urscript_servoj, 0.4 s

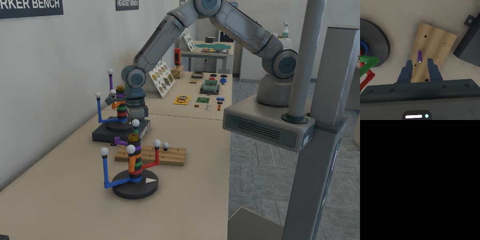R joints -49 52 11 88 -13 42 10, 375 478 98, -1 -1 -100, 84 -55 0, 33. Torso joints 604. Base. Camera -360 1142 563, 58 -72 -37, -77 -63 3
servoj([-0.8548, 0.9021, 0.1984, 1.5433, -0.2329, 0.7341, 0.1661])
rq_move(178)
set_torso([0.604])
set_base([0.000, 0.000, 0.0000])

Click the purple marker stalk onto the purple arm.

servoj([-0.8561, 0.9080, 0.1972, 1.5417, -0.2343, 0.7281, 0.1671])
set_base([0.000, 0.000, 0.0003])
